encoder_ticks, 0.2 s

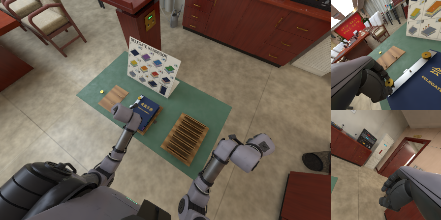R joints 0 -10 120 -44 -67 32, 478 -336 224, 31 -26 -91, 70 -59 41, 15, tips 15 31 125, 22 61 125, 5 62 125, -12 62 121, -31 63 110. L joints -11 5 119 -31 -95 70, 346 388 102, 2 -1 -100, -28 -96 0, 10, tips 16 -32 124, 22 -63 127, 5 -52 123, -12 -43 56, -28 -40 51. Torso joints 519. Base. Camera 212 25 807, 35 17 -92, 43 -90 0
2054,1933,3411,1550,1284,2414,15,15,31,125,22,61,125,5,62,125,-12,62,121,-31,63,110,1919,2103,3397,1699,973,2840,10,16,-32,124,22,-63,127,5,-52,123,-12,-43,56,-28,-40,51,519,0,0,2048

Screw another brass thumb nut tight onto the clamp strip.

2054,1932,3410,1550,1284,2414,15,15,32,125,21,61,126,5,62,125,-12,61,121,-31,63,110,1899,2107,3394,1710,1009,2870,0,22,-60,112,20,-33,114,5,-53,124,-12,-43,56,-27,-40,51,519,0,0,2048
